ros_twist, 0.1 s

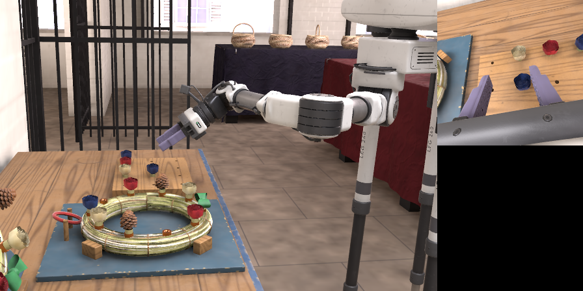R 775 -200 125, 81 -16 -57, -18 -98 1, 55. Base. Camera 1174 1117 482, -38 -89 -26, -92 39 2

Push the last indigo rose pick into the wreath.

twist: {linear: {x: 0.024, y: -0.015, z: -0.088}, angular: {x: 0.00, y: 0.00, z: 0.00}}
gripper: {position: 0.055}
cmd_vel: {linear: {x: 0.000, y: 0.000}, angular: {z: 0.00}}
